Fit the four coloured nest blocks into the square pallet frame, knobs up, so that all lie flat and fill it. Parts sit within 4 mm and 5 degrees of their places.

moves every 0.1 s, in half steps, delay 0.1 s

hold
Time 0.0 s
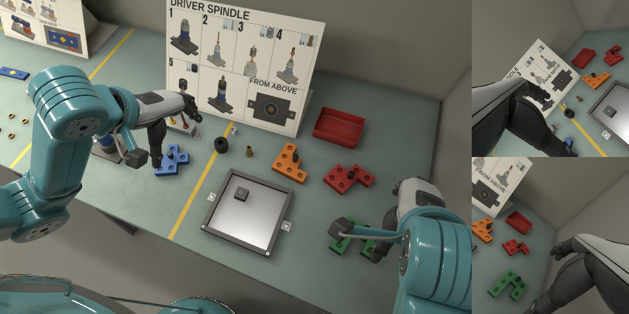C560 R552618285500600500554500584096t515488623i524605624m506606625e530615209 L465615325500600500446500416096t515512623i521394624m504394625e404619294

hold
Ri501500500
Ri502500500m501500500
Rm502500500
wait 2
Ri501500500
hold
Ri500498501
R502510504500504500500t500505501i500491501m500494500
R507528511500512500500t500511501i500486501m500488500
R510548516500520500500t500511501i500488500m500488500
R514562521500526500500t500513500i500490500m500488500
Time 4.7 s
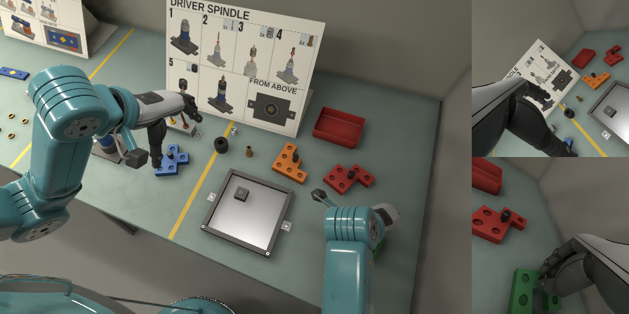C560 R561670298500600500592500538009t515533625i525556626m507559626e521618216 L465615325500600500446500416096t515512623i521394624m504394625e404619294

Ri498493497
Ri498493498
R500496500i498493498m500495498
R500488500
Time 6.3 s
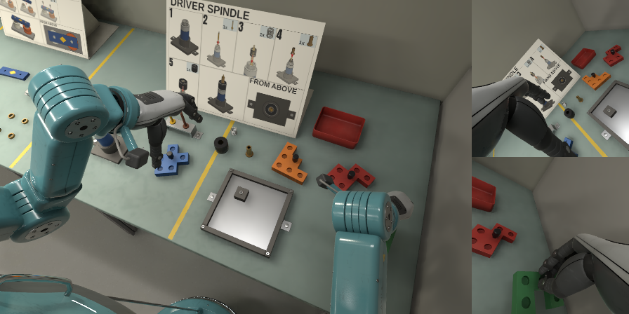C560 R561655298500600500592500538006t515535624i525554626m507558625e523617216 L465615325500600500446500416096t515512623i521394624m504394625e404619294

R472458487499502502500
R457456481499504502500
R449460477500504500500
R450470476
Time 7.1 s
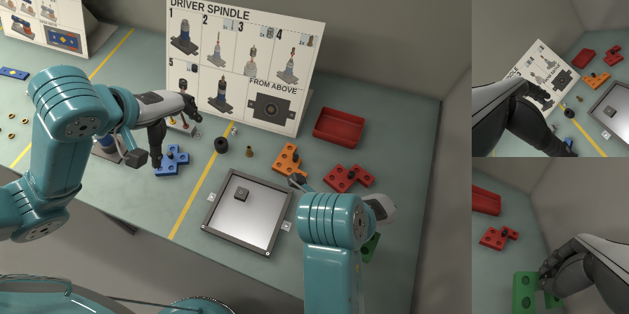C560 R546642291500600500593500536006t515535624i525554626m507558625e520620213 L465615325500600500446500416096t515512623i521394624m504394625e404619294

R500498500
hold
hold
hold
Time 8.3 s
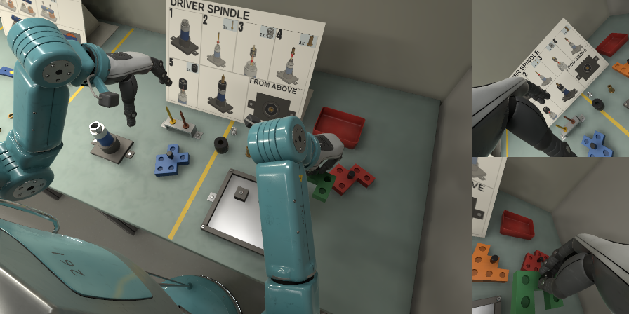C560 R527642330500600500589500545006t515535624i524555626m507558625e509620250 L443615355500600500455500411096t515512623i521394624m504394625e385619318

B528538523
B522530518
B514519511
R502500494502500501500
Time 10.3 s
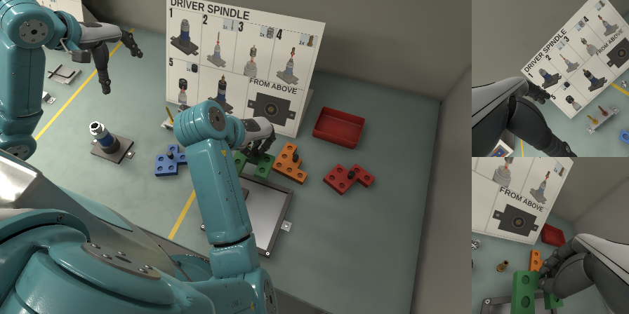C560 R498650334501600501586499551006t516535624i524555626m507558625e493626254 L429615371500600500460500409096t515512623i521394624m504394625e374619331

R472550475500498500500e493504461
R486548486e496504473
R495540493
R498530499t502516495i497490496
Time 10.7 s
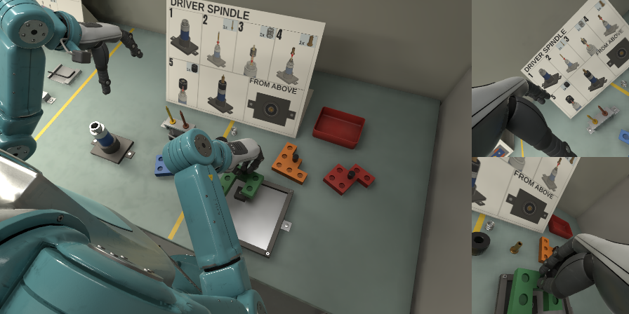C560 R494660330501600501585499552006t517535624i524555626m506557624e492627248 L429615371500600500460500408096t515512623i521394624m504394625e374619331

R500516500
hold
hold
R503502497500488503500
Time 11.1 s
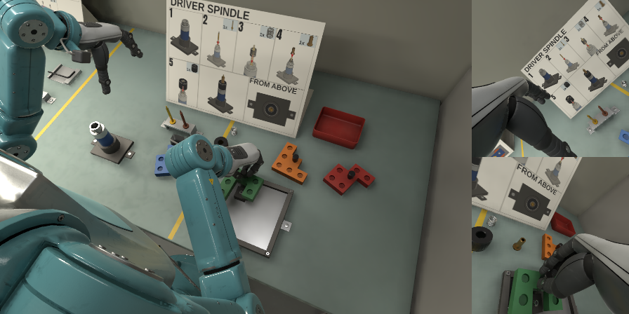C560 R493662330500600501585499553006t517535624i524555626m506557624e492627247 L429615371500600500460500408096t515512623i521394624m504394625e374619331

R507504495501480506500
R505504497501484506500
hold
Rt502516494m500494497
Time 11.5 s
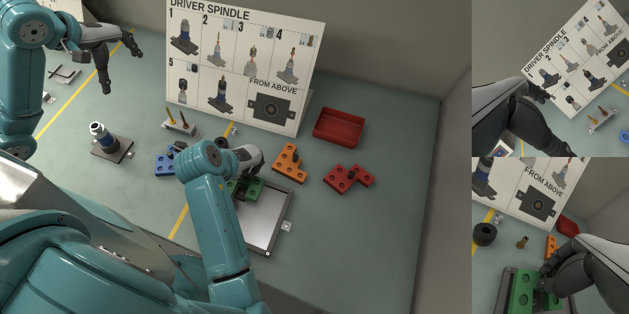C560 R494663330498600501580501561006t517535624i524555626m506557624e495626244 L429615371500600500460500409096t515512623i521394624m504394625e374619331

R500498500
hold
R501502498
R501506498
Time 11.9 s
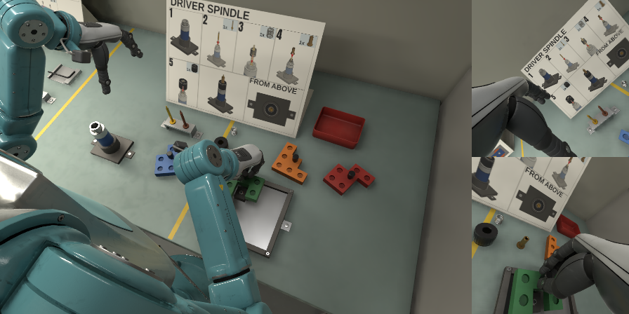C560 R494663330498600501580501561006t516535624i524555626m507557624e495626244 L429615371500600500460500408096t515512623i521394624m504394625e374619331

R500508500
R500508500
R500508500
R500506500
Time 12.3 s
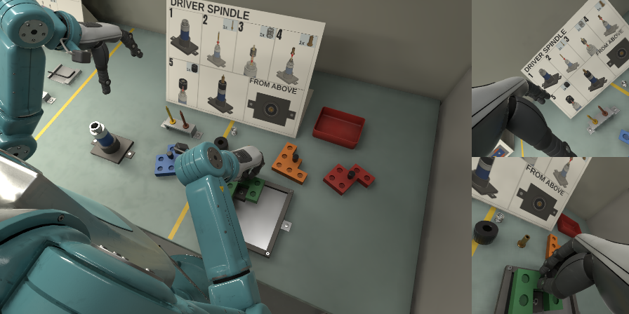C560 R494665330498600501580501560006t516535624i524555626m507557624e495626244 L429615371500600500460500408096t515512623i521394624m504394625e374619331

R500506500
Rt501516495m499494498
R500502500
hold
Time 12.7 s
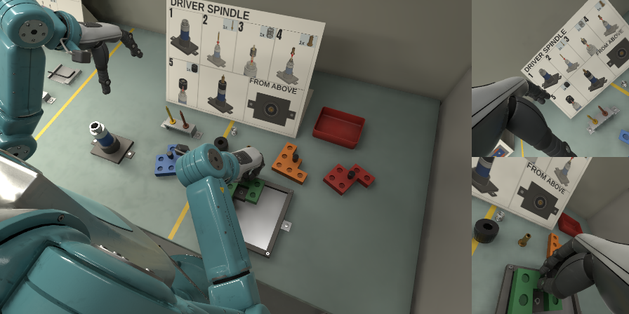C560 R494665330498600501580501560006t516535624i524555626m506557625e495626243 L429615371500600500460500408096t515512623i521394624m504394625e374619331

hold
hold
R500500500500502497500
R498500499498502493500
R498504499
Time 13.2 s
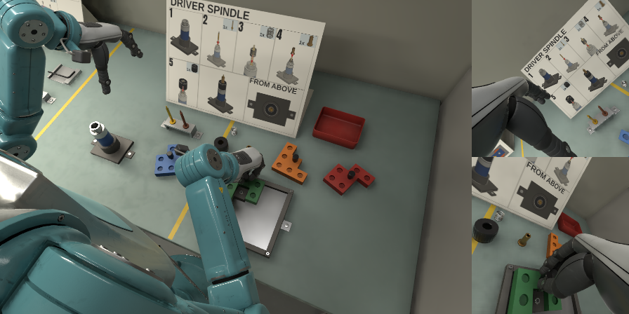C560 R494666330500600500580500560006t516535624i524555626m506557625e494626244 L429615371500600500460500408096t515512623i521394624m504394625e374619331

R500508500
R500510500
R499510502
R499508502
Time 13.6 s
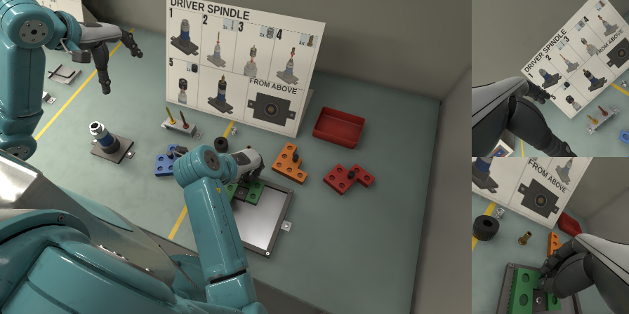C560 R494668330501600500580500560006t516535624i524555626m506557625e494626244 L429615371500600500460500408096t515512623i521394624m504394625e374619331

R500506503
R500504503t500516494
R499502502
R500502500
hold
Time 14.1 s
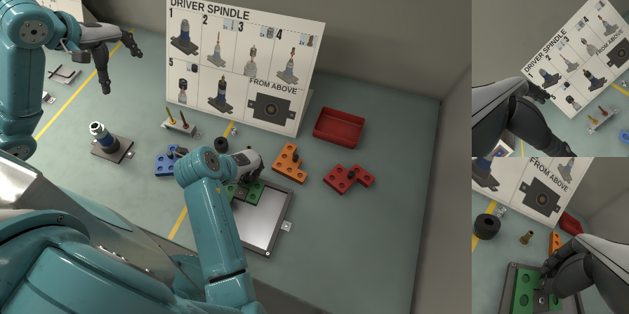C560 R494669330501600500580499560007t515534624i524555626m506557625e493626244 L429615371500600500460500408096t515512623i521394624m504394625e374619331

hold
Rt500508498i499495499m500497499
Rt500500501i500499500m500499500
Rt500499500i500501500m500501500
Rt500499500i500502500m500502500
Rt500499499i500503500m500503500
Rt500498500i500503500m500503500
Rt500491499i499511499m500509500
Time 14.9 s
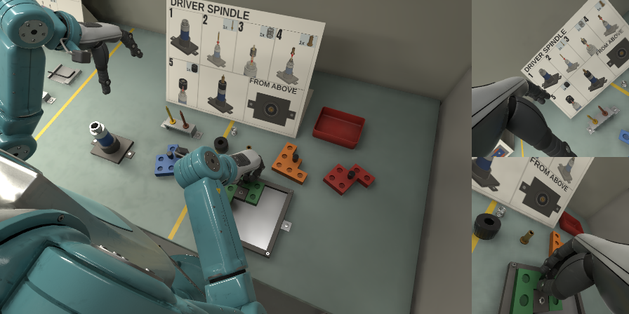C560 R494669330501600500580500560012t515532624i524558626m506560625e494626244 L429615371500600500460500408096t515512623i521394624m504394625e374619331

Rt500490500i500513500m500510500
Rt500494500i500510500m501508500
Ri500504500
hold
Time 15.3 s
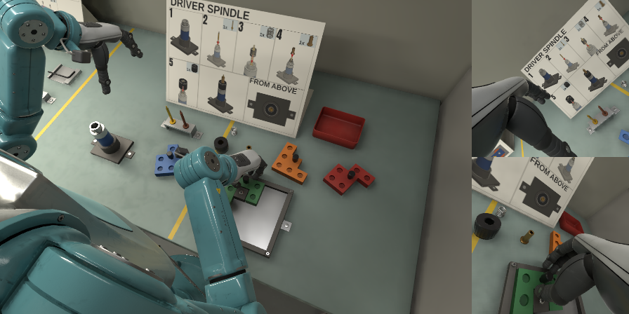C560 R494669330501600500580500560031t515524624i524570626m506570625e494626244 L429615371500600500460500408096t515512623i521394624m504394625e374619331

hold
R500494500
R500482500
R503468500500504500500
R507456501498510499500
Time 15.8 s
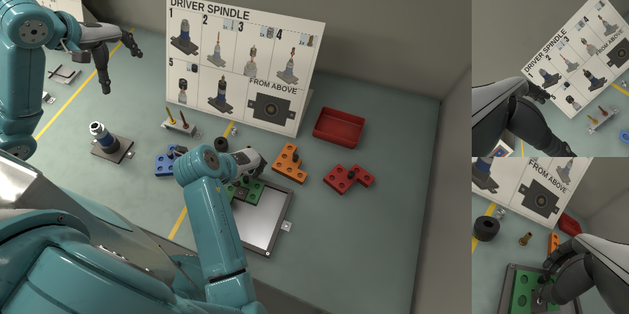C560 R495664330501600500581500558031t515524624i524570626m506570625e494626245 L429615371500600500460500408096t515512623i521394624m504394625e374619331

R527456501500520500500e504498521
R559468504500528500500e512496523
R584480504500534500500e517494524
R596484502500538500500e517494527
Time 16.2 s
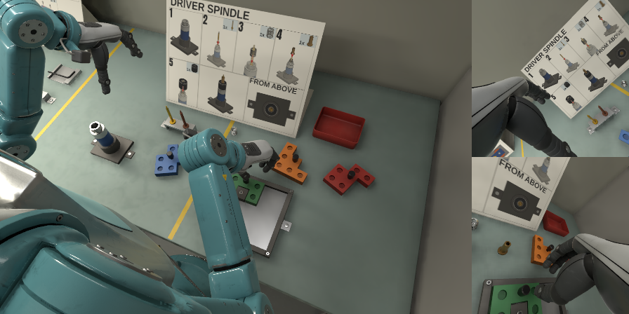C560 R505658330501600500590500543031t515524624i523570626m507570625e495626249 L429615371500600500460500408096t515512623i521394624m504394625e374619331

R598486502500540500500e519492528
R598488502500540500500
R600494503500538500500
R600498503500538500500
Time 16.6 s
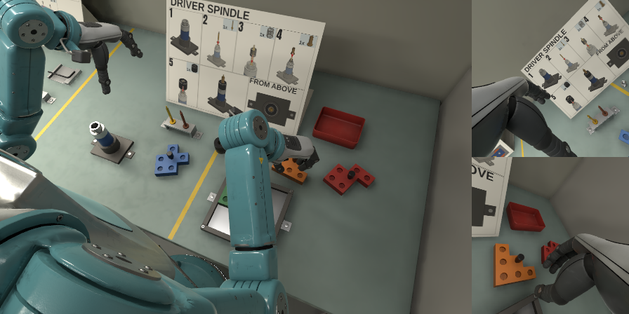C560 R527656331500600500599500515031t515524624i523570626m507570625e499624256 L429615371500600500460500408096t515512623i521394624m504394625e374619331

R600502503501538498500
R598506502500540497500
R593510503500538497500
R583512502501532498500e527478540
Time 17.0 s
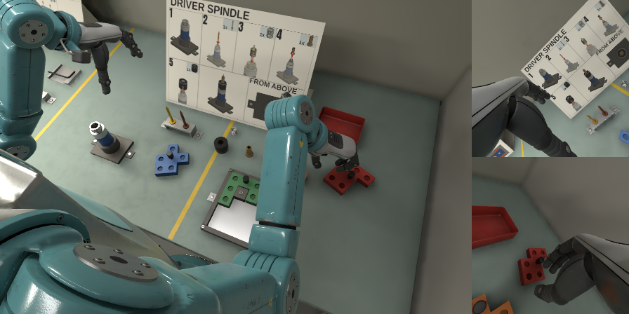C560 R548657331500600500599500486031t515524624i524570626m507570625e504620265 L429615371500600500460500408096t515512623i521394624m504394625e374619331

R566512501501526498500e525478533
R548512500501520498500
R529508503500512500500
R512502502
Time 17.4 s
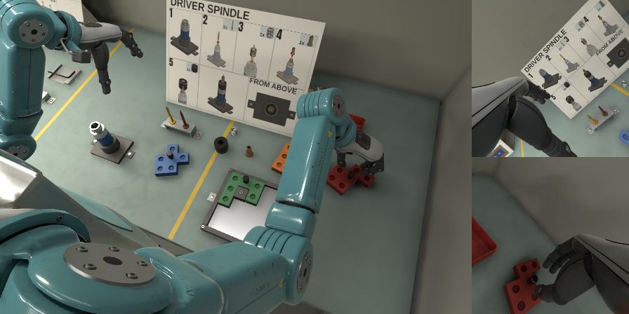C560 R559659332499600500596501471031t515524624i524570626m507570625e508616271 L429615371500600500460500408096t515512623i521394624m504394625e373619331

hold
hold
hold
R502518501
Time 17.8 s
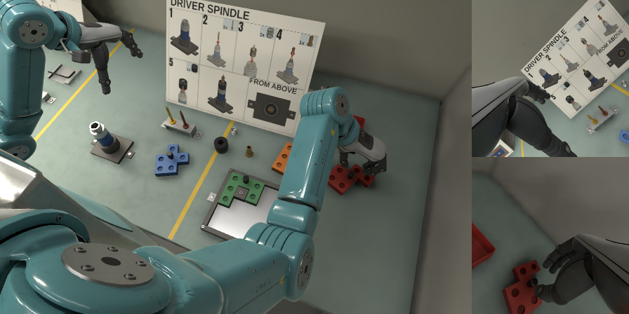C560 R559659332500600500596500471031t515524624i524570626m507570625e508616271 L429615371500600500460500408096t515512623i521394624m504394625e373619331

R502536501501500498500
R500544500
R500542500
R500534500
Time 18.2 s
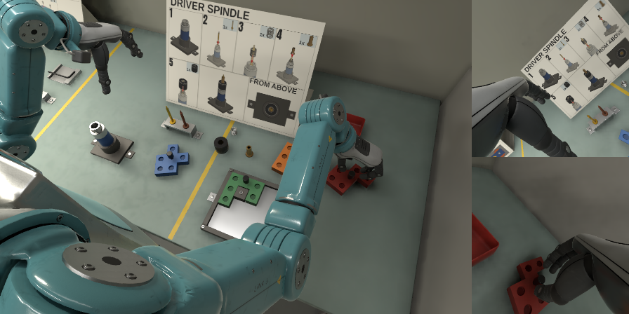C560 R559669332500600500596500471031t515524624i524570626m507570625e506617271 L429615371500600500460500408096t515512623i521394624m504394625e373619331

R500524500
R500512500
R500504500
hold
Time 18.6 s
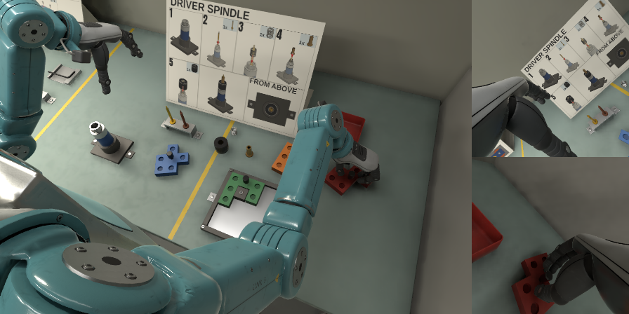C560 R559671332500600501596500471031t515524624i524570626m507570625e506617271 L429615371500600500460500408096t515512623i521394624m504394625e373619331

hold
Rt500506500i500494500m500495500
hold
Rt500506500i500494500m500495500
Rt500505500i500494500m500495500
Rt500504500i500494500m500495500
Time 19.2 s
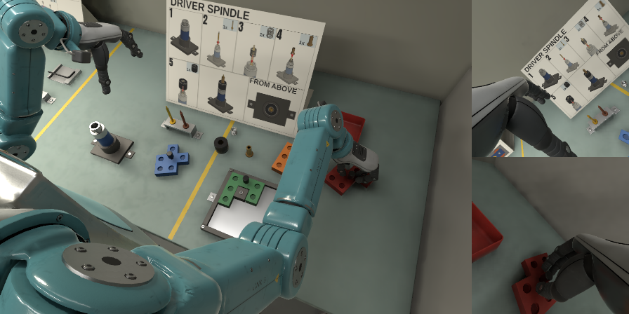C560 R559671332500600501596500471018t515530625i524562626m506564625e506617271 L429615371500600500460500408096t515512623i521394624m504394625e373619331

Rt500504500i500494500m500495500
Rt500505500i500493500m500495500
Rt499500500i500493500m500495500
Ri500499499m500495500
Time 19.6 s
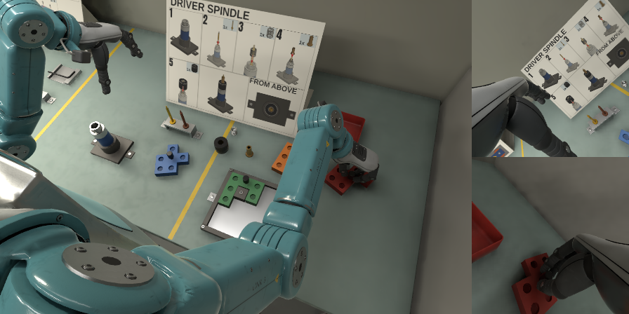C560 R559671332500600501596500471010t516533625i524557627m507559626e506617271 L429615371500600500460500408096t515512623i521394624m504394625e373619331

Rt500507498i499495498m500498499
Rt501515495i499495497m500497497
Rt502516495
Rt502513496i499494498m499496498
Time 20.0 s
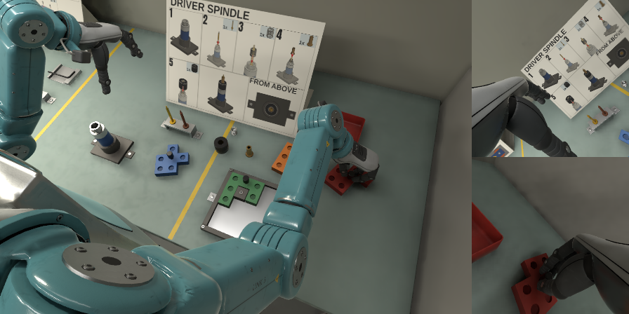C560 R559671332500600500596500471007t515535624i524555626m507559625e506617271 L429615371500600500460500408096t515512623i521394624m504394625e373619331

R500496500i498494498m499495498
R499488502t502511497
R500474500
R500458500
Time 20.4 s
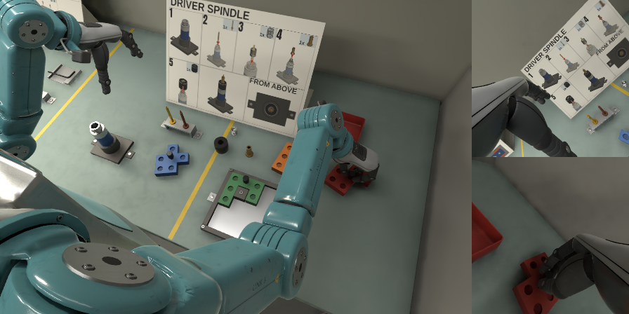C560 R559668332500600501596500471007t515535624i524556626m506558625e506617271 L429615371500600500460500408096t515512623i521394624m504394625e373619331

R500450500
R500448500
R500454500t502514496i498492497m500494497
R500466500t503515495i498491497m500493497
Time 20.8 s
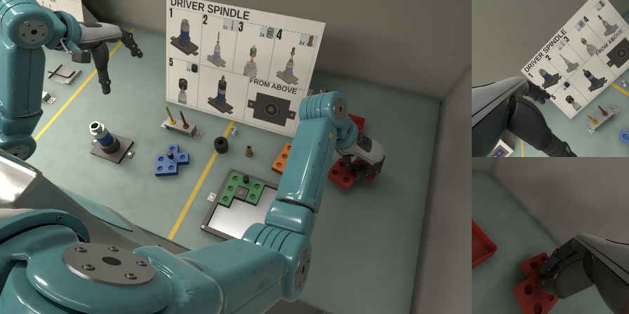C560 R559659332500600501596500471007t515535624i524556626m506558625e507616271 L429615371500600500460500408096t515512623i521394624m504394625e373619331

R500478500t503516495
hold
hold
hold
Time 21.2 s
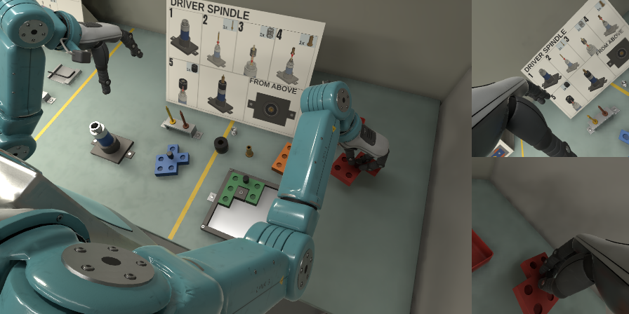C560 R559655332500600501596500471006t515535624i524555626m506558625e508616271 L429615371500600500460500408096t515512623i521394624m504394625e373619331

R497498500500492500500
R491496498500484500500
R485494496500476500500
R484494495500470500500e510508462
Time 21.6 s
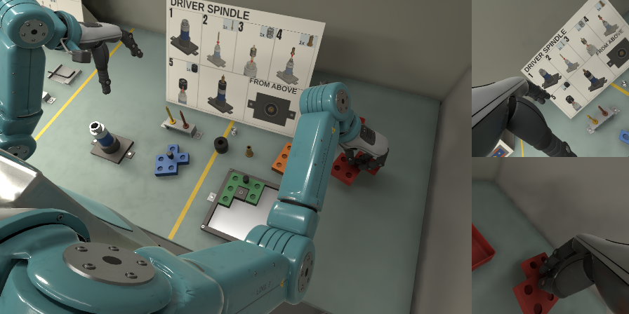C560 R557655332500600501598500481006t515535624i524555626m506558625e508617267 L429615371500600500460500409096t515512623i521394624m504394625e373619331

R484494495500464500500e512506456
R482494493500462500500e511506455
R479494494500462500500e511504455
R479494494502462501500
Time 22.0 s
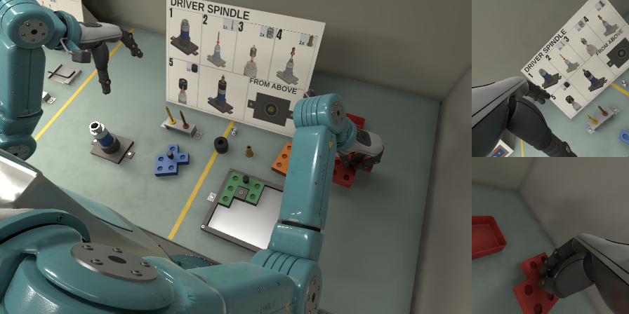C560 R554654331501600500600499505006t515535624i524555626m506558625e510619258 L429615371500600500460500409096t515512623i521394624m504394625e374619331

R481492495502462501500
R479494494499464502500
R479494494499464502500
R479494494502462501500
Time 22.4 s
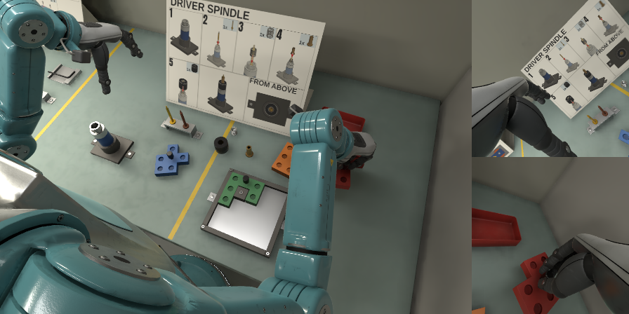C560 R549652329500600500594500535006t515535624i524555626m506558625e513618249 L429615371500600500460500409096t515512623i521394624m504394625e374619331

R481494495502462501500
R479494494502462501500
R481494492500462500500
R479496494500462500500
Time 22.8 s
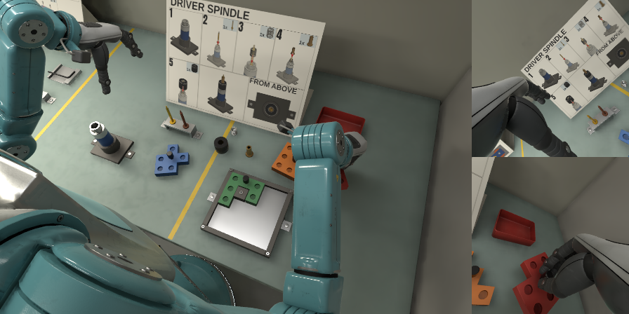C560 R545651328500600501582500557006t515535624i524555626m506558625e516616241 L429615371500600500460500409096t515512623i521394624m504394625e374619331

R479496494500462503500
R479496494500464503500
R481496495502464501500
R481496495500462500500e527472473
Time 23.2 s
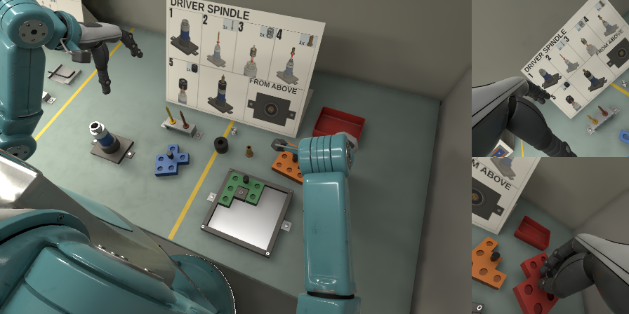C560 R541651327499600501563500578006t515535624i524555626m506558625e520612234 L429615371500600500460500409096t515512623i521394624m504394625e374619331

R481496492500462500500e530468475
R479496494500462503500
R479498494500462503500
R479498494502462501500
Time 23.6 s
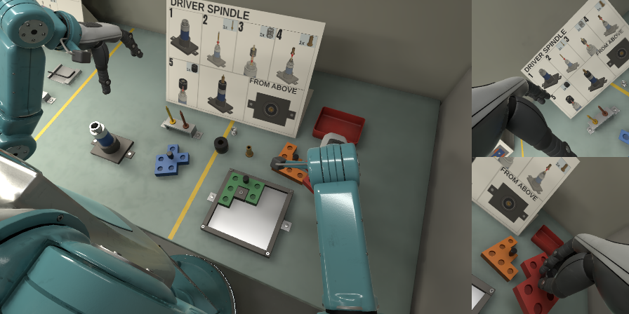C560 R536650326498600501539500592006t515535624i524555626m506558625e526605230 L429615371500600500460500408096t515512623i521394624m504394625e374619331

R479498494502462501500
R479496494500462500500t503515495i497490496
R479498494499462502500
R481498495499466502500
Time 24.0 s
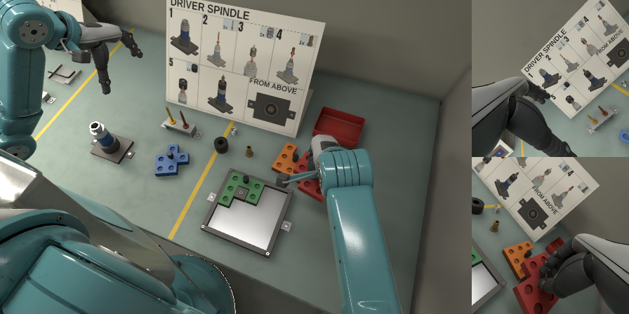C560 R532650324498600500511500599006t515535624i524555626m506558625e531600228 L429615371500600500460500408096t515512623i521394624m504394625e374619331

R490500497502480501500
R496500499502492501500
R500498500
hold
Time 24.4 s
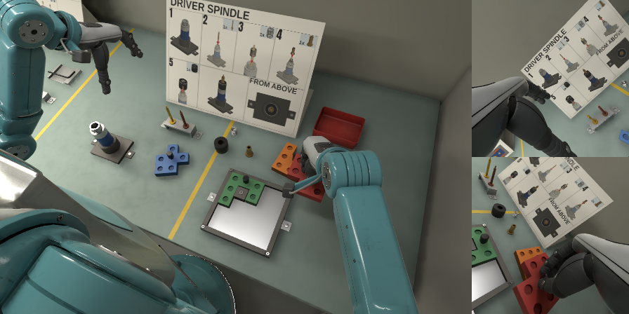C560 R530650324497600501498499600006t515535624i523555626m506558625e532598227 L429615371500600500460500408096t515512623i521394624m504394625e374619331

R500500500500498500500
R493500497500486500500
R484500495500472500500
R479500494500464500500
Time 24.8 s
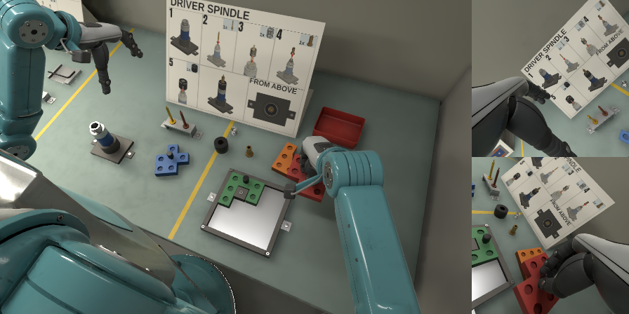C560 R529650323497600500491500600006t515535624i523555626m506558625e534596228 L429615371500600500460500408096t515512623i521394624m504394625e374619331

R479500494500462500500
R479500494499462502500
R479500494499462502500
R479500494500462500500
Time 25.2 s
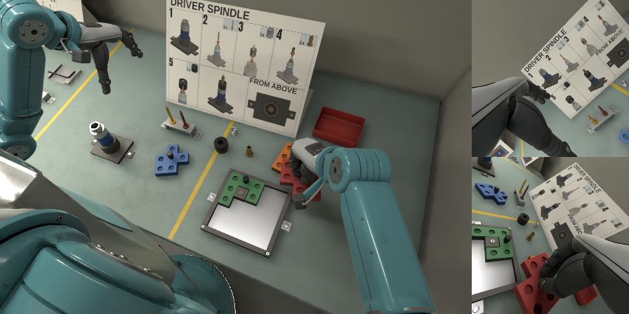C560 R524650322497600499460500592006t515535624i523555626m506558625e536594230 L429615371500600500460500408096t515512623i521394624m504394625e374619331

R478502492500462500500
R478502495499462502500
R478504495499462502500
R478504495500462503500
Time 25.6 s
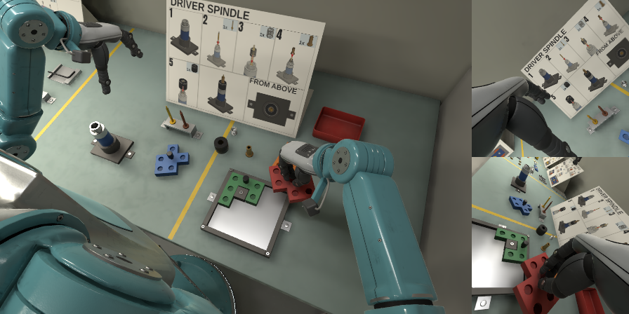C560 R520650320497600498439500579006t515535624i523555626m506558625e536595234 L429615371500600500460500408096t515512623i521394624m504394625e374619331

R479504494500462500500
R481504495500462500500
R479504494499462502500
R479506494499462502500
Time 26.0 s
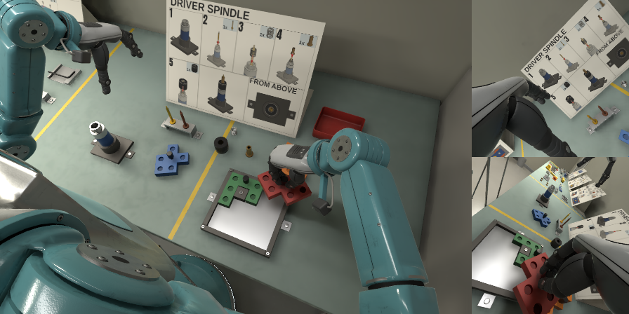C560 R515651319497600498419499559006t515535624i523555626m506558625e536597239 L429615371500600500460500408096t515512623i521394624m504394625e374619331

R481506495500464500500
R481506495500464500500
R481506495500462500500
R481508495498462499500
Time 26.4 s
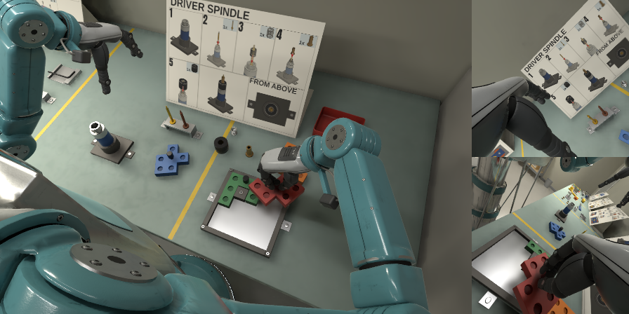C560 R510653318498600497405499531006t515535624i523555626m506558625e535599245 L429615371500600500460500408096t515512623i521394624m504394625e374619331

R481508495498462499500
R483508496499464502500
R484510495499468502500
R488518496500476500500
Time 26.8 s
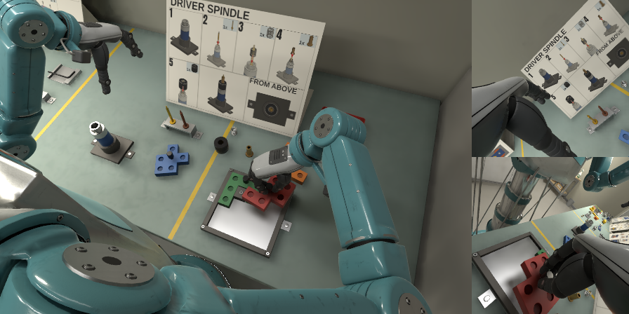C560 R507655317499600496400499505006t515535624i523555626m506558625e533600252 L429615371500600500460500408096t515512623i521394624m504394625e374619331

R491524498500484500500
R496530499498492499500
R497530500
R498518499
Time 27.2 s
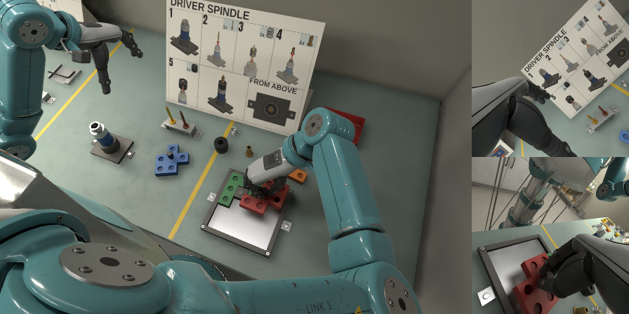C560 R506660317499600495400499497006t515535624i523555626m506558625e531603254 L429615371500600500460500408096t515512623i521394624m504394625e374619331

hold
R500500500
hold
R500500500502498501500
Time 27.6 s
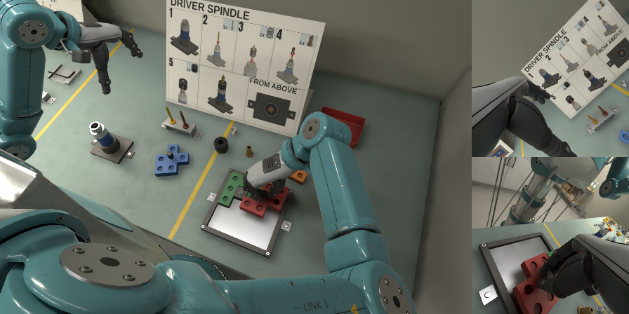C560 R505662316500600495400499497006t515535624i523555626m506558625e531603254 L429615371500600500460500408096t515512623i521394624m504394625e374619331

R500504500500496503500
R501510498499496502500
R500510500
R502508501500498500500
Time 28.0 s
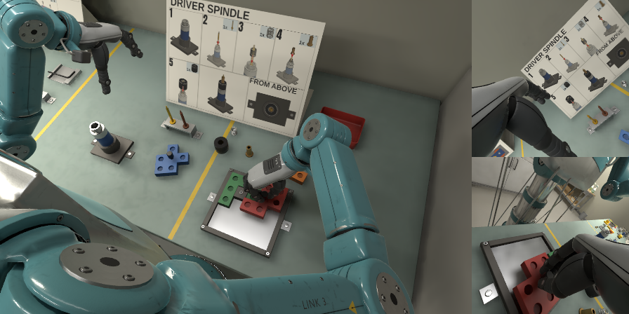C560 R506664316498600495400498495006t515535624i523555626m506558625e530603255 L429615371500600500460500408096t515512623i521394624m504394625e374619331

R502508501
R500508500
R500506500
R500504500
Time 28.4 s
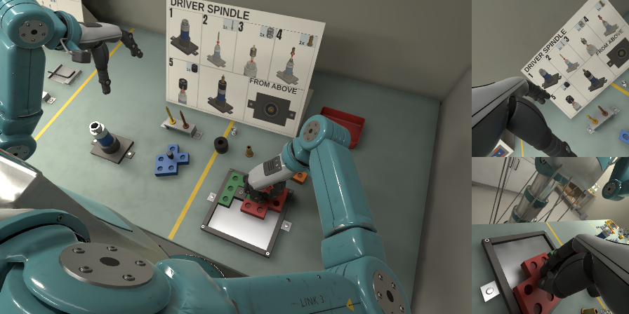C560 R506665316498600495400498494006t515535624i523555626m506558625e530604255 L429615371500600500460500408096t515512623i521394624m504394625e374619331

R498502499
R497502500
R497504500
R500506500
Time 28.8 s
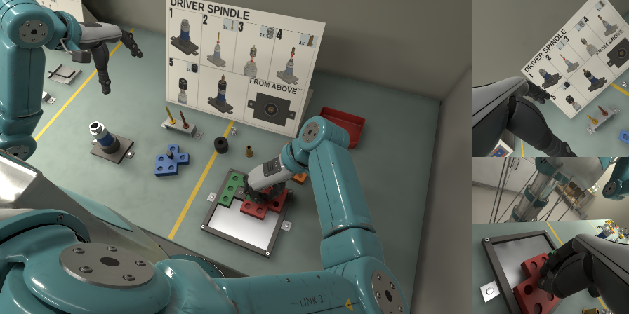C560 R505666316498600495400498494006t515535624i523555626m506558625e529604255 L429615371500600500460500408096t515512623i521394624m504394625e374619331

R500508500
R502510501
R502510501
R503508503
